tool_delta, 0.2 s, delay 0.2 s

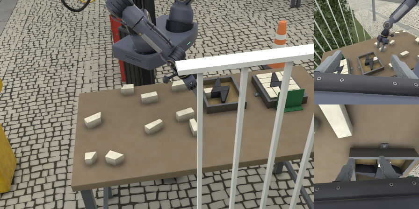R 112 955 1310, 39 91 11, -25 0 97, 56. L 270 619 1731, -14 28 -95, -95 22 20, 110. Base. Camera 1052, -4 61 79, 100 7 0

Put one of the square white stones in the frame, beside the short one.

R558456481495500490500 L500500500500500500500 B500500500
